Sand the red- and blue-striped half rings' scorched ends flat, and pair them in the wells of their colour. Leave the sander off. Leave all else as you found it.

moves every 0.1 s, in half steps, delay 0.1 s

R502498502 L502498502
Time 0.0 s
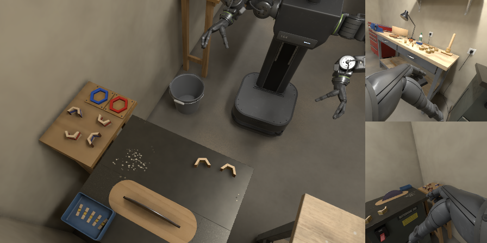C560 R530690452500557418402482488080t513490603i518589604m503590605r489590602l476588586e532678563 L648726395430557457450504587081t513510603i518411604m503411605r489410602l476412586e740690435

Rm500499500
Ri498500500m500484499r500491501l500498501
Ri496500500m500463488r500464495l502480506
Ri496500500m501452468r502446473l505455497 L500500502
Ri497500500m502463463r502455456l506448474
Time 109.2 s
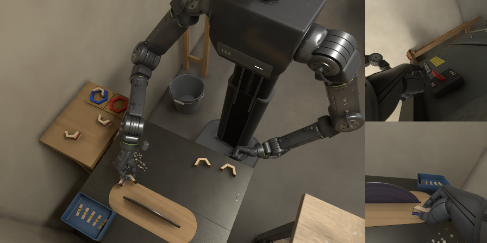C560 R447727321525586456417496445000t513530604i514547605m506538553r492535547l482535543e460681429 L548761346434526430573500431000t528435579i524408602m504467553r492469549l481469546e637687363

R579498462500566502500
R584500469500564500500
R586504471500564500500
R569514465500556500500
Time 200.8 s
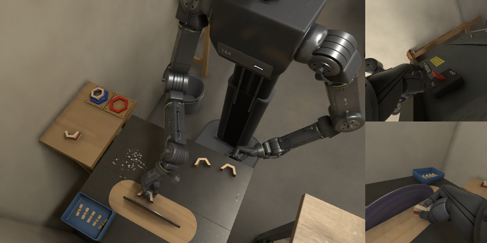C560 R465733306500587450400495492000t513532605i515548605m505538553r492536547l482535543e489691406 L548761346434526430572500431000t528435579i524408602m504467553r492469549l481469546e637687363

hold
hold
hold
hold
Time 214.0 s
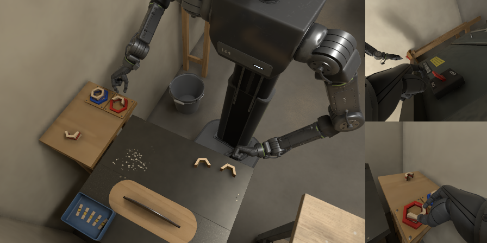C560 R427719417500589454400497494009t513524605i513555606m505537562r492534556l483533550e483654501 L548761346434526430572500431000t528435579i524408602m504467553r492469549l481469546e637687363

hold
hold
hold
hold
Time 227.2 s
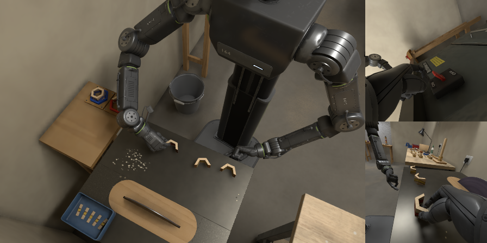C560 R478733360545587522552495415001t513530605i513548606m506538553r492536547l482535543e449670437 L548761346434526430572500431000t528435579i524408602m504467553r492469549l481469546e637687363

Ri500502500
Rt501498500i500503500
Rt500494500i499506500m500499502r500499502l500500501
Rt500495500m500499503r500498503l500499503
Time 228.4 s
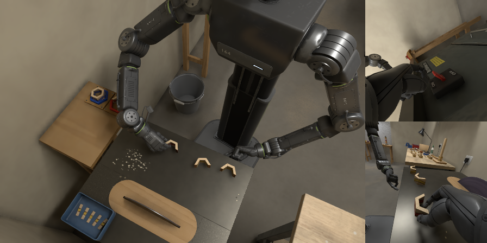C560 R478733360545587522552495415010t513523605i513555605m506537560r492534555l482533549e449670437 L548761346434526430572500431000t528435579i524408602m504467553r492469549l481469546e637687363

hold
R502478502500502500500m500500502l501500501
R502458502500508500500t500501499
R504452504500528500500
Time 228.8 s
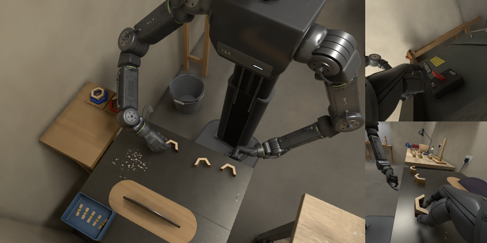C560 R478732360545587522551495414010t513523605i513555605m505537562r492534555l482533550e449670437 L548761346434526430572500431000t528435579i524408602m504467553r492469549l481469546e637687363

R507458508500548500500
R511470509500564500500
R511478509500570500500
R513486509500572498500
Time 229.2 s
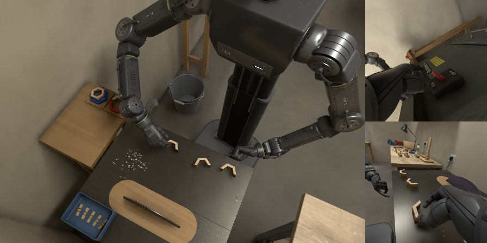C560 R479726360548587510527496404009t513524604i513555605m505537562r492534555l482533550e447665445 L548761346434526430572500431000t528435579i524408602m504467553r492469549l481469546e637687363

R515490511498574498500
R519490509498572496500
R521490508496572496500
R521490506498572498500
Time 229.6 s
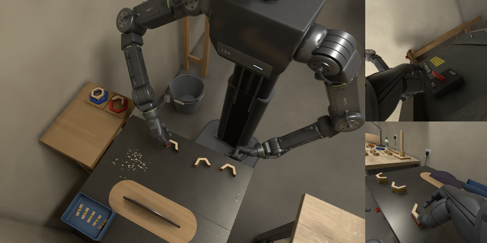C560 R481724361548587490487496401009t513524604i513555605m505537562r492534555l482533550e447662456 L548761346434526430572500431000t528435579i524408602m504467553r492469549l481469546e637687363

R517492507498574500500
R513492507498576500500
R511494507498578500500
R511494507500578500500
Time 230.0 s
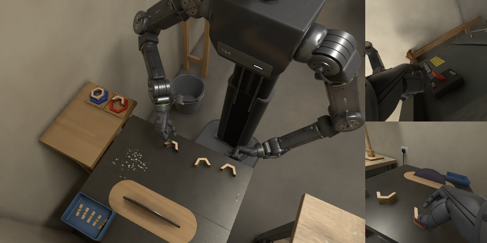C560 R484723361541586471449495414009t513524604i513555605m505537562r492534555l482533550e460673465 L548761346434526430572500431000t528435579i524408602m504467553r492469549l481469546e637687363

R511496507500578502500e650582519
R511496507502576502500
R513496507502576502500
R515496507502576500500
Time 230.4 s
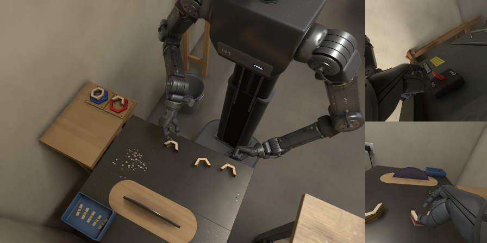C560 R486722362525586456418495443009t513524604i513555605m505537562r492534555l482533550e483686470 L548761346434526430572500431000t528435579i524408602m504467553r492469549l481469546e637687363

R517496507502576500500
R518496505502576500500e653532452
R518496503502572500500
R514498501502552500500
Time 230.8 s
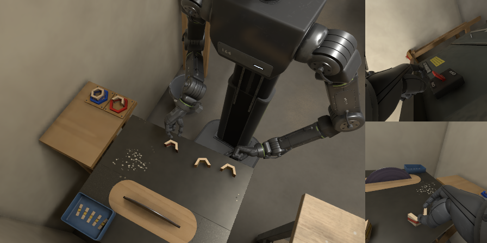C560 R487721362505586450402495481009t513524604i513555605m505537562r492534555l482533550e508694465 L549761346434526430573500431000t528435579i524408602m504467553r492469549l481469546e637687363

hold
hold
hold
hold
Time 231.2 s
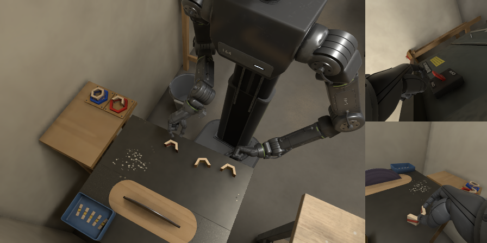C560 R488721362496587450400495499009t513524604i513555605m505537562r492534555l482533550e520695460 L549761346434526430572500431000t528435579i524408602m504467553r492469549l481469546e637687363

hold
hold
hold
R498502500
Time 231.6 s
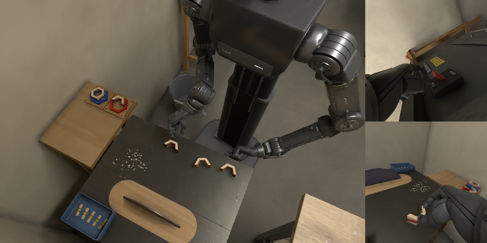C560 R488721362496587450400495499009t513524604i513555605m505537562r492534555l482533550e520695460 L548761346434526430572500431000t528435579i524408602m504467553r492469549l481469546e637687363

hold
R498502500
hold
hold
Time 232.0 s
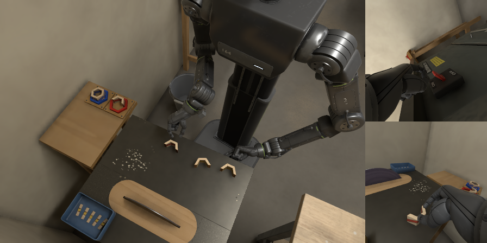C560 R488721362496587450400495499009t513524604i513555605m505537562r492534555l482533550e520695459 L548761346434526430572500431000t528435579i524408602m504467553r492469549l481469546e637687363

hold
hold
hold
R499514492
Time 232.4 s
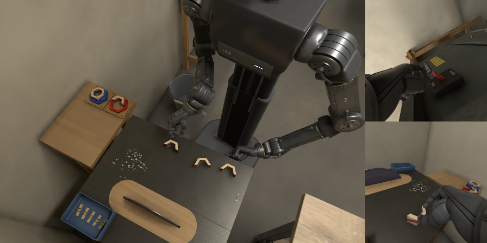C560 R488721362496587450400495499009t513524604i513555605m505537562r492534555l482533550e520695459 L549761346434526430572500431000t528435579i524408602m504467553r492469549l481469546e637687363

R499530482
R498548476
R498556478
R499556486
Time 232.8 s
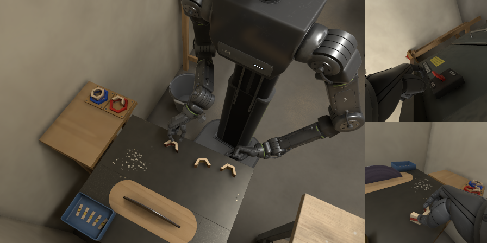C560 R488726359496587450400495499009t513524604i513555605m505537562r492534555l482533550e520696457 L549761346434526430572500431000t528435579i524408602m504467553r492469549l481469546e637687363

R500548494
R500530500
hold
hold
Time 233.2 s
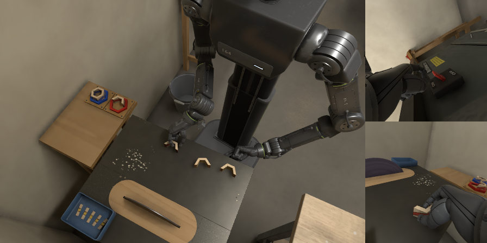C560 R488734358496587450400495499009t513524604i513555605m505537562r492534555l482533550e520696456 L548761346434526430572500431000t528435579i524408602m504467553r492469549l481469546e637687363

hold
R500500500
hold
hold
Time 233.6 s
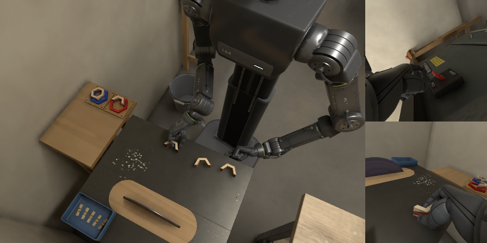C560 R488734358496587450400495499009t513524604i513555605m505537562r492534555l482533550e520696456 L549761346434526430572500431000t528435579i524408602m504467553r492469549l481469546e637687363

hold
hold
Rt500502500i500497500
Rt500503500i500496500
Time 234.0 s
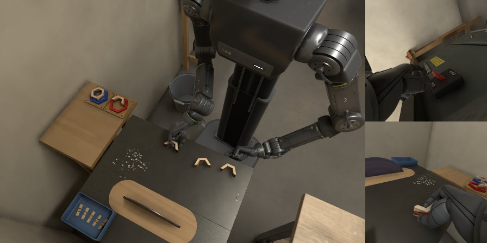C560 R488734358496587450400495499009t513524604i513555605m505537562r492534555l482533550e520696456 L548761346434526430572500431000t528435579i524408602m504467553r492469549l481469546e637687363

hold
Rt499503500i500496500
Rt499503500i500496500
Ri501496500
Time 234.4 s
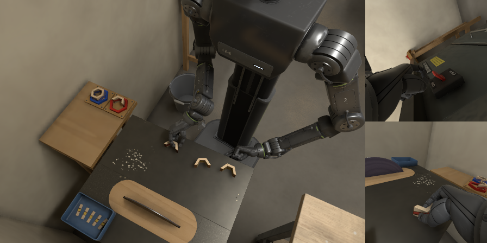C560 R488734358496587450400495499003t513528604i513551605m505537562r492534555l482533550e520696456 L548761346434526430572500431000t528435579i524408602m504467553r492469549l481469546e637687363

Rt500503500i500496500
Rt500500501i500495500
Rt501503499i501497499
Rt501507498i501493497m500500498r500500498l500500498
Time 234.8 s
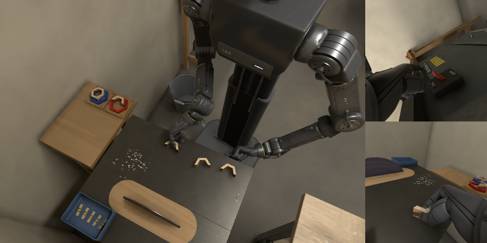C560 R488734358496587450400495499001t512528605i513548606m505537562r492534555l482533550e520696456 L549761346434526430572500431000t528435579i524408602m504467553r492469549l481469546e637687363

Rt502513495i502490495m500500497
Rt501511496r500500497
Rt501509497i502492497m500500497l500500498
Rt500505499i500495499m500500497r500500498
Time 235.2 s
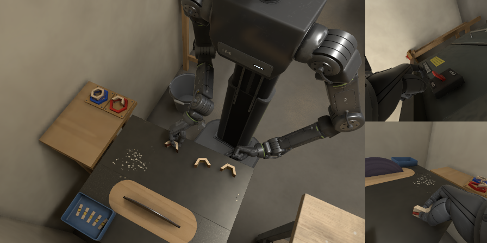C560 R488734358496587450400495499000t513530604i514547605m505537560r492534553l482533548e520696456 L548761346434526430572500431000t528435579i524408602m504467553r492469549l481469546e637687363

Rt500504499i500496499r500500498l500500498
Rm500500497r500500498l500500498
Rr500501498
Rm500500499l500501499
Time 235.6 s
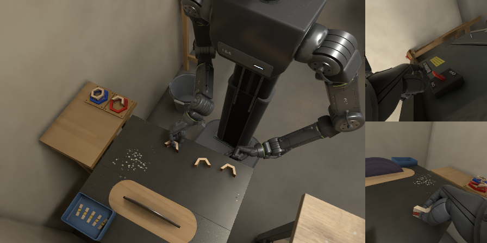C560 R488734358496587450400495499000t512530604i513547605m505537556r492534551l482533546e520696456 L549761346434526430572500431000t528435579i524408602m504467553r492469549l481469546e637687363

hold
hold
hold
hold
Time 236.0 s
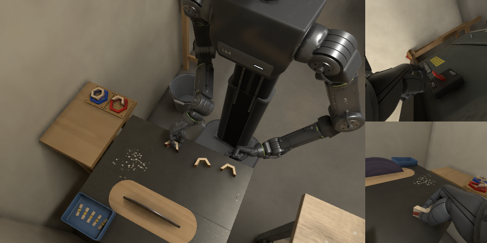C560 R488734358496587450400495499000t512530604i513547605m505537556r492535550l482534545e520696456 L548761346434526430572500431000t528435579i524408602m504467553r492469549l481469546e637687363

hold
R498480500e494500500
R496462494e493502492
R484456469498502500500e489510465
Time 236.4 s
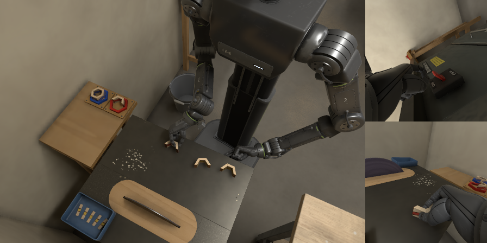C560 R488732358496587450400495499000t512530604i513547605m505537556r492535550l482534545e520696456 L549761346434526430572500431000t528435579i524408602m504467553r492469549l481469546e637687363

R471464438
R459478409
R453488389500502500500
R449494382t501506498i501494498e464508376
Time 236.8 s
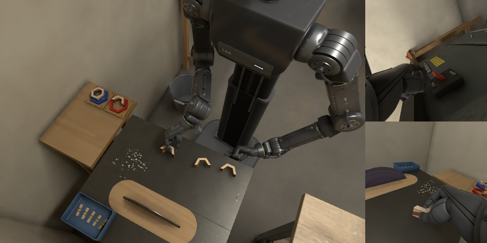C560 R484727348496586450400495500000t512530604i513547605m505537556r492535550l482534545e518699447 L549761346434526430572500431000t528435579i524408602m504467553r492469549l481469546e637687363

R449496380500502500500t501508498i501493498m500500499e440500376
R449496380500502500500t501509497i501492497m500500498r500501499l500500499e429492379
R447498382t501510497i502491497r500501498l500501498e421482382
R447502388500502500500t501511497i502489496m500501498e429472385
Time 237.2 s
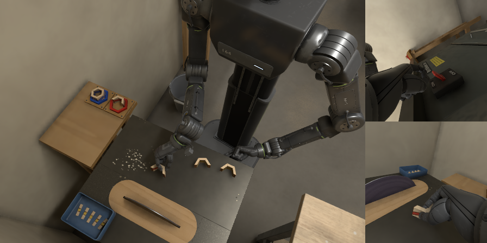C560 R475727327495587450400495501000t513530604i513547605m505537555r492535549l482534545e510699427 L548761346434526430572500431000t528435579i524408602m504467553r492469549l481469546e637687363

R450506394500502500500t501511496e428464393
R457516409r499501499e437460409
R462524427m500500499e442460424
R470528446e459466441
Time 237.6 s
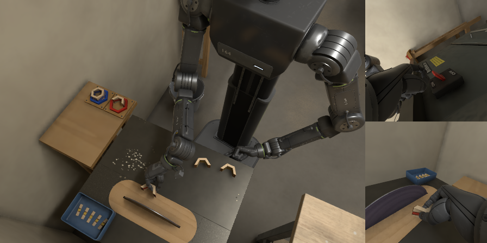C560 R467729310495587451400495502000t512531604i514547605m505538553r492536548l482535543e498694409 L548761346434526430573500431000t528435579i524408602m504467553r492469549l481469546e637687363

R477526462
R486518479
R493508492
Rt501509497i501491496
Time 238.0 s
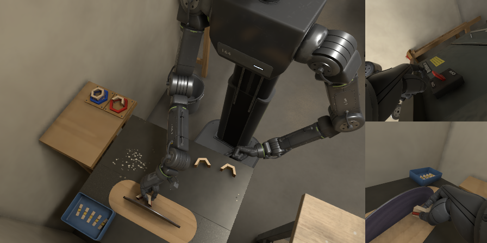C560 R464733303494587450400495502000t512531604i514547605m505538553r491536547l482535543e493689401 L548761346434526430572500431000t528435579i524408602m504467553r492469549l481469546e637687363

Rt501505499i501494498
Rt501504499i501496499m500499501r500499501l501499501
Rm500499502
Rm500499503r500499502l501499502
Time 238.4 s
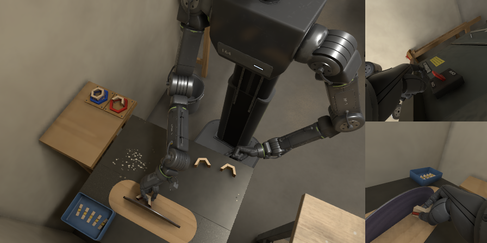C560 R464733303495587450400495502000t513530604i514548606m505537553r491536548l482535543e493689400 L548761346434526430572500431000t528435579i524408602m504467553r492469549l481469546e637687363

Ri500495498
hold
hold
hold
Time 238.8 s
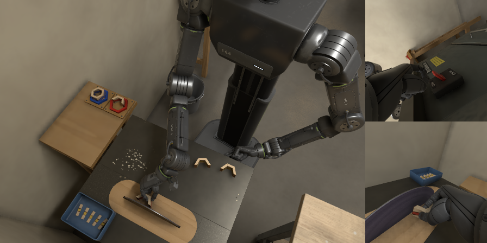C560 R464733303495587450400495502000t513530604i513547605m505537556r491535550l482534545e493689400 L548761346434526430572500431000t528435579i524408602m504467553r492469549l481469546e637687363

hold
hold
hold
hold
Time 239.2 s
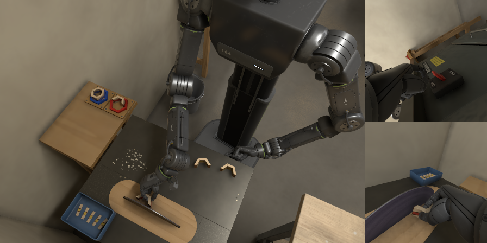C560 R464733303495587450400495502000t513530604i513547605m505537556r491535550l482534545e493689400 L548761346434526430572500431000t528435579i524408602m504467553r492469549l481469546e637687363

hold
hold
R498502504500496500500
R496504504500490500500t501505498
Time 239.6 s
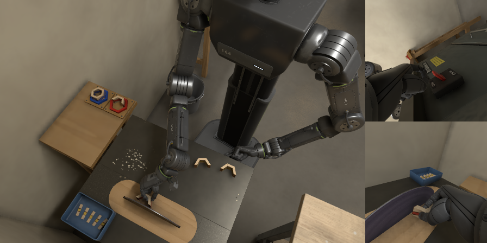C560 R464733303495587450400495502000t513530604i513547605m505537556r491535550l482534545e493689400 L548761346434526430572500431000t528435579i524408602m504467553r492469549l481469546e637687363

R494508502500486500500i501494498
R494508502498484500500
R494508500500484500500
R494504500500484500500
